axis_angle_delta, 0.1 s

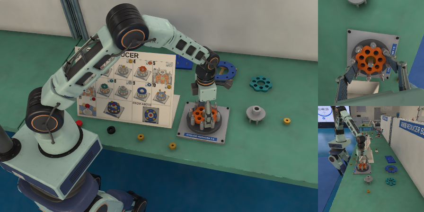R 442 -345 58, 0 0 -100, -82 -58 0, 96. Base. Camera -341 -643 1024, 57 37 -74, 47 -88 -8

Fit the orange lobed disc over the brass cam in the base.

position: 0.0 0.0 -0.2; gripper: 8.7
